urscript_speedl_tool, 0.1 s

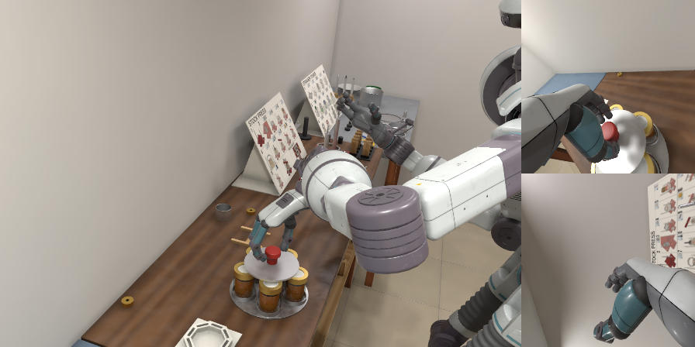R 353 474 1560, -45 -71 -54, -76 -1 65, 80, tips 21 7 153, 33 108 155, 9 108 155. L 82 723 1058, 0 100 1, 84 0 54, 51, tips 22 -22 153, 34 -94 154, 10 -94 154. Base. Camera 862, 3 43 90, 100 -7 0

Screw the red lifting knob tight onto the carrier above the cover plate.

speedl(in_tool([0.000, 0.000, 0.000, 0.00, 0.00, 0.00]), a=5) # right
rq_move(83) # right
set_thumb([0.000, 0.000, 0.000]) # right
set_index([0.000, 0.000, 0.000]) # right
set_middle([0.000, 0.000, 0.000]) # right
speedl(in_tool([0.000, 0.000, 0.000, 0.00, 0.00, 0.00]), a=5) # left
rq_move(144) # left
set_thumb([0.000, 0.000, 0.000]) # left
set_index([0.000, 0.000, 0.000]) # left
set_middle([0.000, 0.000, 0.000]) # left
set_base([0.000, 0.000, 0.00])
